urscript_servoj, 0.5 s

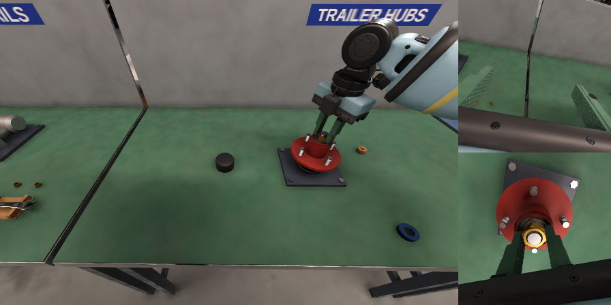R joints 124 40 -82 86 93 -101 -71, 572 -241 136, 1 0 -100, -88 -47 -1, 29. L joints 12 74 89 134 -84 92 27, 330 445 389, 92 -9 -38, -9 -100 2, 110. Torso joints 377. Base. Camera 206 2 431, 70 1 -71, 2 -100 0
servoj([2.1631, 0.6921, -1.4363, 1.5032, 1.6190, -1.7567, -1.2421]) # right
rq_move(187) # right
servoj([0.2122, 1.2882, 1.5572, 2.3373, -1.4581, 1.6004, 0.4761]) # left
rq_move(0) # left
set_torso([0.377])
set_base([0.000, 0.000, 0.0000])

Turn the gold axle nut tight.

servoj([2.1722, 0.7006, -1.4512, 1.5110, 1.6282, -1.7427, -0.0503]) # right
rq_move(255) # right
servoj([0.2125, 1.2879, 1.5582, 2.3390, -1.4574, 1.6014, 0.4771]) # left
set_base([0.000, 0.000, -0.0002])
